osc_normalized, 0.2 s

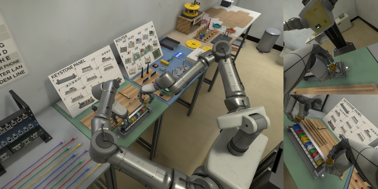R 607 -133 90, -1 -1 -100, 92 40 -1, 28, tips 15 27 134, 25 69 134, 7 72 135, -11 47 60. L 608 104 91, 0 0 -100, 95 33 0, 32, tips 15 -28 133, 26 -77 135, 7 -76 134, -11 -44 67. Base. Camera 123 562 995, 42 -57 -71, -77 -64 5

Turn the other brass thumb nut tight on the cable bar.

[0.004, 0.001, 0.002, 0.001, 0.003, 0.441, 0.46, 0.000, 0.000, 0.000, 0.000, 0.011, 0.000, 0.000, 0.000, 0.000, 0.000, -0.013, 0.031, 0.000, 0.000, 0.000, 0.000, 0.000, 0.000, 0.42, 0.001, -0.004, 0.006, 0.002, 0.013, 0.001, -0.002, 0.035, 0.000, 0.000, -0.003, 0.016, 0.000, 0.000, 0.000]
